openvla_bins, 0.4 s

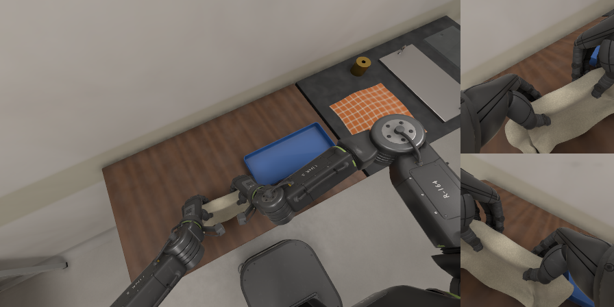R 16 129 674, -24 48 84, -41 -84 36, 28, tips 13 9 105, 18 51 108, 3 49 108, -11 50 103, -23 40 92. L -71 167 663, 33 24 91, 40 84 -37, 29, tips 12 -12 105, 18 -52 107, 3 -53 106, -11 -54 103, -24 -45 92. Base. Camera 720, -5 -38 -92

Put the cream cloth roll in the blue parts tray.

158 86 108 128 127 127 42 128 128 127 128 128 128 128 127 128 128 128 128 128 128 128 158 87 107 128 128 126 44 128 127 127 128 128 128 128 128 128 128 128 128 128 129 128 128 128 128
